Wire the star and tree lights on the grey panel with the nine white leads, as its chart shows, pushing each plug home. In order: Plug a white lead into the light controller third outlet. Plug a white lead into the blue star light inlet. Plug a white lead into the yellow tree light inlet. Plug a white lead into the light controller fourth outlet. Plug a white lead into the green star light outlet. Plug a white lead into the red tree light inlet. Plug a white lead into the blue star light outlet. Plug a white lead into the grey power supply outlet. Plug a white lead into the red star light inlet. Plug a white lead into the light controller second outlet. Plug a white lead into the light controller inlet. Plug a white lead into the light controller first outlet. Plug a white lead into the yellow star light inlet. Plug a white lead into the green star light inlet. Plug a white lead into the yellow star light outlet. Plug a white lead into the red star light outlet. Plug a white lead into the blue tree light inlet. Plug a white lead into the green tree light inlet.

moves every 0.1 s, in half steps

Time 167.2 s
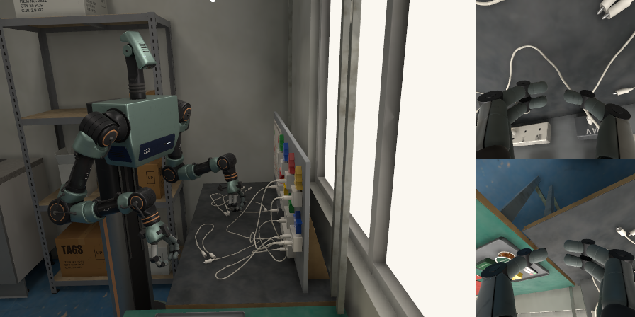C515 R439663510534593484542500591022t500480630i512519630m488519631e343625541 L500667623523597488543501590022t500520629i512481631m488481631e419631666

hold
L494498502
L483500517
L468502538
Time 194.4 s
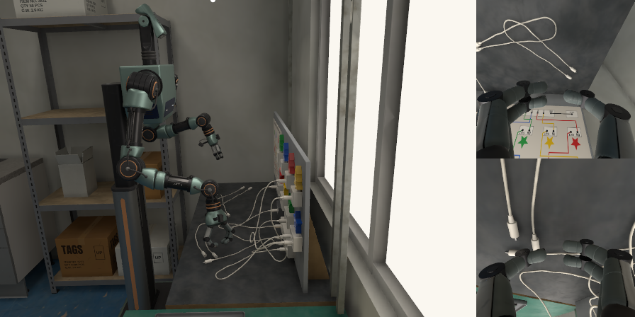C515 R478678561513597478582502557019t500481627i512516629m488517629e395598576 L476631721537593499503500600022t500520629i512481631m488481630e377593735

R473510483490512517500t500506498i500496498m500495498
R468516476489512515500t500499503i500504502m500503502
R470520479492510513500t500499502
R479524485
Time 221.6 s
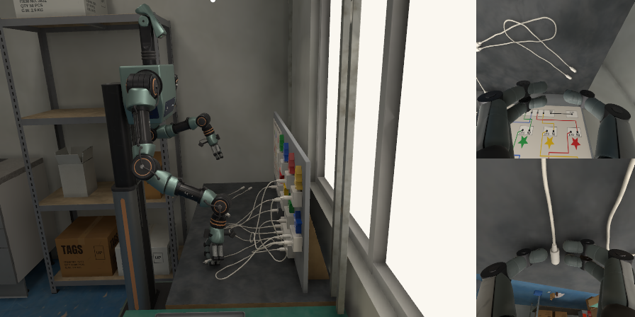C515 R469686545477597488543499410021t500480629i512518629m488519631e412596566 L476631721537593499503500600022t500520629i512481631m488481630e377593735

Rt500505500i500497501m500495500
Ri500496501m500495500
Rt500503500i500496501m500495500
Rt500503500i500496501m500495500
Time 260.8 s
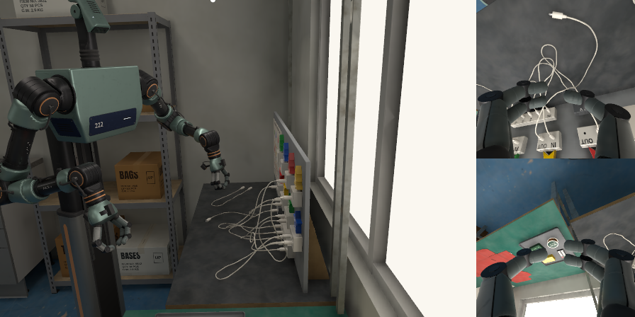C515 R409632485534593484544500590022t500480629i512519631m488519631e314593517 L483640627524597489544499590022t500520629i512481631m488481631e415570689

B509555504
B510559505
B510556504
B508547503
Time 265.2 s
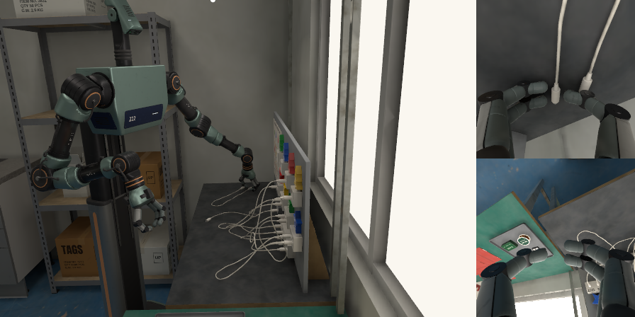C515 R428631511534593484542501591022t500480629i512519631m488519631e334593542 L515685735505596529422486561022t500520629i512481630m488481631e451581698

hold
hold
L496502501
Lt500496500i500503501m500505500
hold
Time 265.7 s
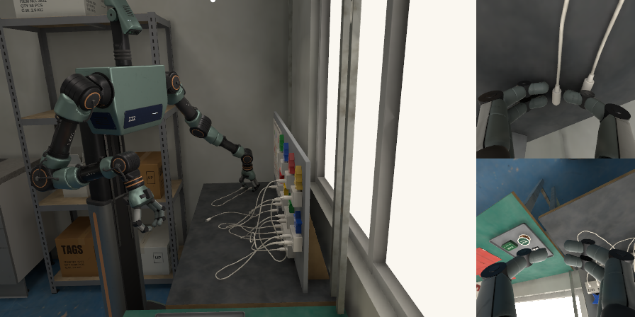C515 R428631511534593484542500591022t500480629i512519631m488519631e334593542 L515685735506596529422487561020t500519629i512483629m488481631e452581697

Lt500496500i500503501m500505499
Lt500497500i500503501m500505499
Lt500497500i500503501m500505500
Lt500497500i500503501m500505500
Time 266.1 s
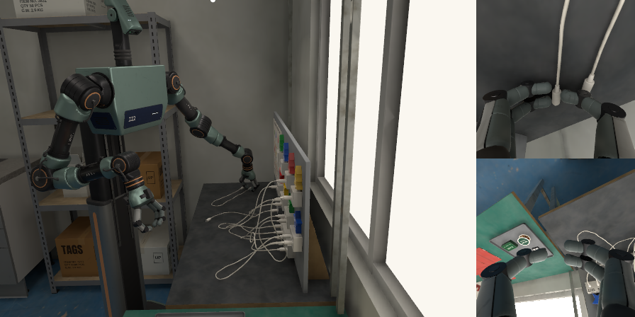C515 R428631511534593484542500591022t500480629i512519631m488519631e334593542 L515685735506596529422486561011t500515629i512487629m488488630e452581697

Lt500496500i500503501m500505500
Lt500501500i500503502m500501500
Li500503502m500500499
Li500504501m500500499
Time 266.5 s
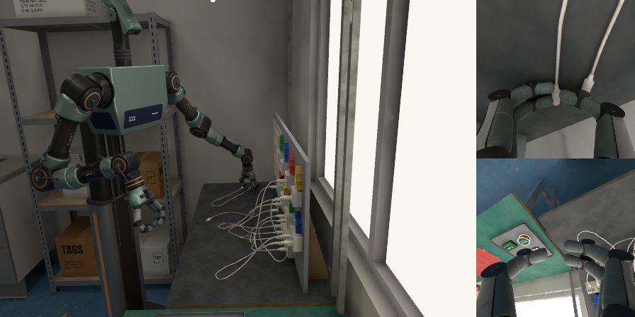C515 R428631511534593484542500591022t500480629i512519631m488519631e334593542 L515685735506596529422486561007t500514630i512491630m488489631e452581697

Li500504501
Li500501501
Lt500495498i500500499m500502499
Lm500503499
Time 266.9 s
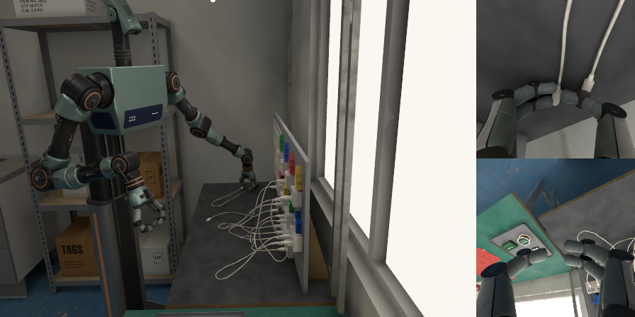C515 R428631511534593484542500591022t500480629i512519631m488519631e334593542 L515685735506596529422486561007t500515629i512493630m488489630e452581697

L497496500
L497488500i500502500
L498476501m500504498
L498466501t500496498i500504499
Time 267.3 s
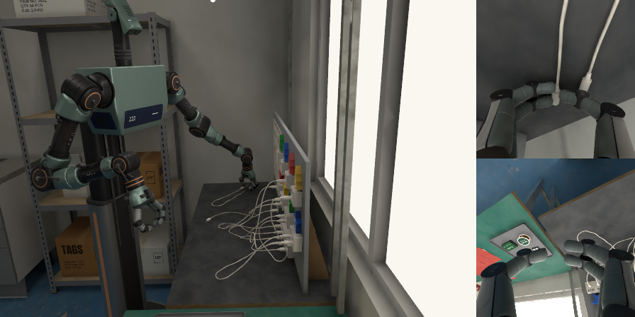C515 R428631511534593484542501591022t500480629i512519631m488519631e334593542 L515683735506595529422486560006t500513629i512492630m488489631e450580699

L497460500m500505497
L497458500t500495497i500504498m500506497
L499466498t500494497i500505498
hold
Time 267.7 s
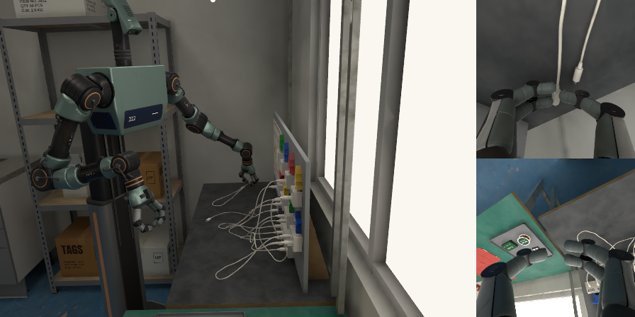C515 R428631511534593484542501591022t500480629i512519631m488519631e334593542 L515677736506595529422486561006t500513629i512492630m488489631e446576705

L499494498t500493496i500506497m500507496
hold
Lt500491495i500506496m500508496
L497484492
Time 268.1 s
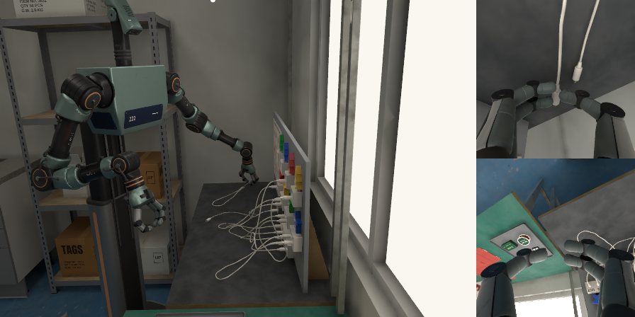C515 R428631511534593484542501591022t500480629i512519631m488519631e334593542 L515676735506596529422486561006t500513630i512493630m488490631e446576706

L496462478t500490495i500507496m500509496
L494448455500502500500
L491448425500506500500t500490494i500508495m500510495
L487454403501512502500t500489493m500510494
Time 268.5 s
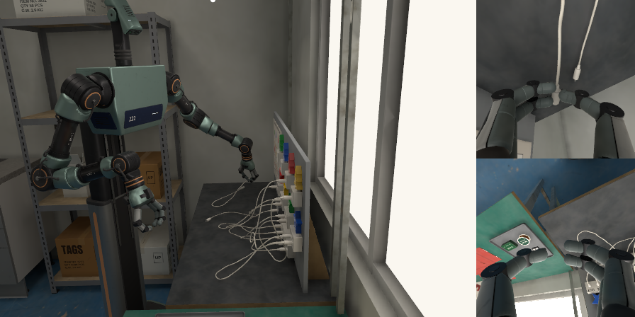C515 R428631511534593484542501591022t500480629i512519631m488519631e334593542 L514667727506595529423486562005t500513630i512493631m488490631e442571712

L487460396500518503500i500509494
L488464395500522503500t500488492m500511493
L490464394502526503500i500510494
L488466395502528503500t500487492m500512493
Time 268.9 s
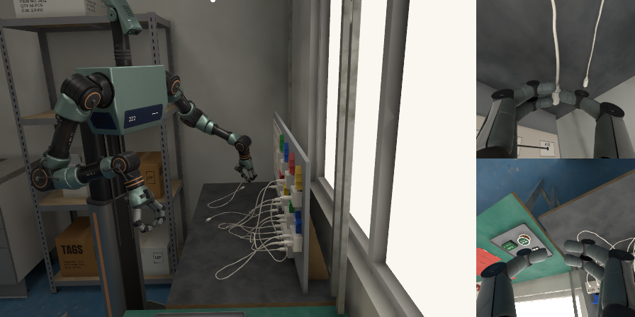C515 R428631511534593484542501591022t500480629i512519631m488519631e334593542 L512661708509595529431485571005t500513630i512493631m488490631e438571713

L488466395502530503500t500487491i500511493
L487466393501534502500t500486491m500513492
L488466395501534502500t500486490
L488466395504534502500t500485490
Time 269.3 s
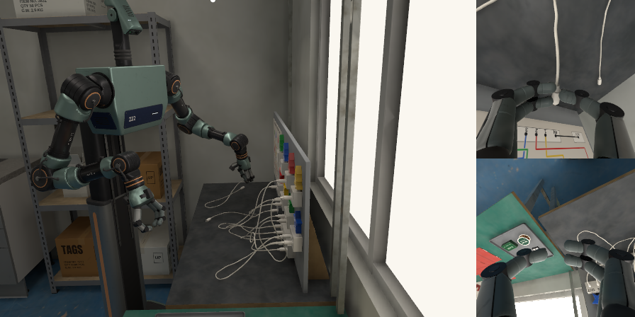C515 R428631511534593484542501591022t500480629i512519631m488519631e334593542 L509653684515595528452482586005t500513630i512493631m488490631e434579707

L490466397504532502500i500512492
L490466394504534502500
L489466392504534502500
L487466393504532502500
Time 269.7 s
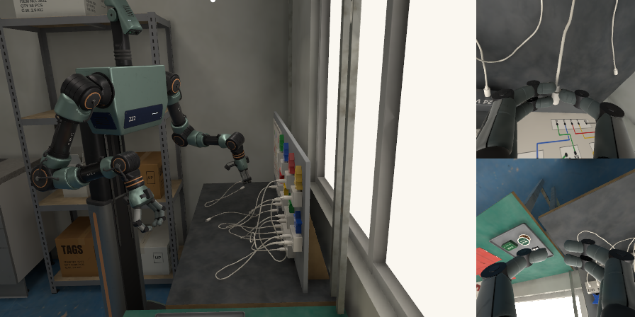C515 R428631511534593484542501591022t500480629i512519631m488519631e334593542 L508647665519594527471479593005t500513630i512493631m488490631e429592690

L487466396503528500500
L490468397503526500500
L496470395503526500500
L515480401503522500500
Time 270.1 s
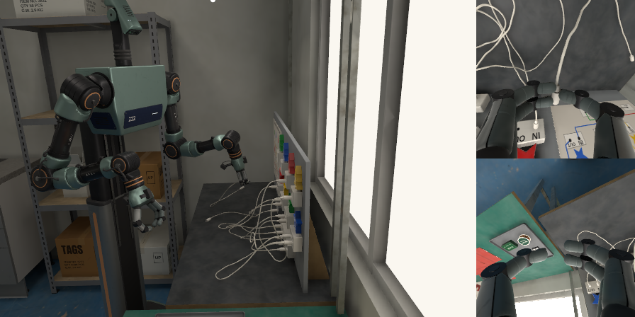C515 R428631511534593484542501591022t500480629i512519631m488519631e334593542 L506640641524594524492477597005t500513630i512493631m488490631e423601663

L543496412502516499500
L569514438502510499500
L588528464
L585532488t500483488i500513491m500515490
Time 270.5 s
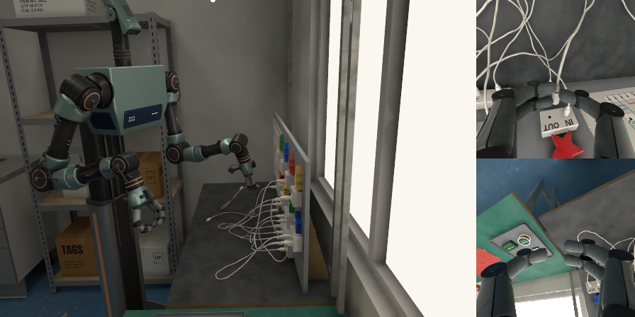C515 R428631510534593484542500591022t500480629i512519631m488519631e334593542 L518642627526594524500475597005t500513630i512493631m488490631e432601646

L570528499t500482486i500514490m500517489
L546518502t500480485i500516489m500518488
L517508503
Lt500481486i500515490m500517489
